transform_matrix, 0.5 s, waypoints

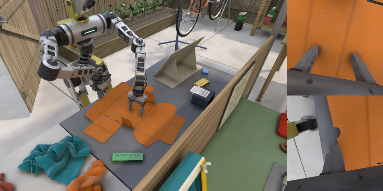R 280 -118 846, -3 -1 -100, 99 17 -3, 0. L 528 -45 817, 4 -24 -97, -99 -16 0, 69. Base. Camera 1126 -660 1659, -50 58 -64, 75 66 0
right matrix: -0.169 0.985 -0.028 0.280 0.986 0.169 -0.006 -0.118 -0.002 -0.029 -1.000 0.846; gripper: 0.000
left matrix: 0.158 -0.987 0.044 0.528 -0.957 -0.164 -0.241 -0.045 0.245 -0.004 -0.970 0.817; gripper: 0.069
base: 0.000 0.000 0.000

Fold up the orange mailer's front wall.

right matrix: -0.165 0.985 0.044 0.359 0.986 0.165 0.009 -0.104 0.002 0.045 -0.999 0.873
left matrix: 0.156 -0.987 0.042 0.525 -0.958 -0.161 -0.238 -0.045 0.242 -0.003 -0.970 0.802; gripper: 0.070
